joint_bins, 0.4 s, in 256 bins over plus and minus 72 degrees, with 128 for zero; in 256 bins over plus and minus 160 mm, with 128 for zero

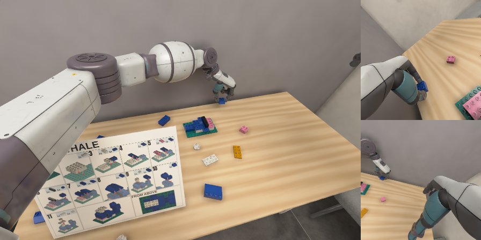R joints 90 69 -29 118 -109 95 -144, 655 -397 404, 0 0 -100, 100 0 0, 85, tips 21 -14 152, 22 129 153, 9 55 93. L joints 112 16 -93 59 109 -50 -41, 899 -85 88, 2 0 -100, -27 96 -1, 12, tips 21 -36 153, 23 -82 155, 9 -54 84. Torso joints 404. Base. Head 11 46. Camera 226 15 595, 68 13 -72, 19 -98 0

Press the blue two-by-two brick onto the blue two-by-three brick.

128 128 128 128 128 128 128 182 128 128 128 128 128 128 128 128 128 126 137 136 136 141 96 78 0 128 128 128 128 128 128 128 128 124 128 128 128 128 128 128
